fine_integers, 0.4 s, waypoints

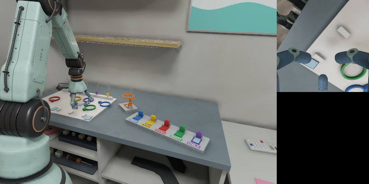R 349 92 67, -2 -1 -100, 99 15 -2, 45, tips 0 -30 133, 27 16 133, -26 15 133. Base. Camera -365 -470 487, 89 28 -35, 31 -95 4
34904,9247,6657,-20385,-23817,331,4524,0,-3028,13272,2664,1582,13259,-2639,1549,13264,0,0,0

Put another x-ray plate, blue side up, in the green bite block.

35306,23952,6486,-19213,-24798,160,4523,0,-3107,13264,2644,1562,13248,-2687,1508,13229,-2,1,0
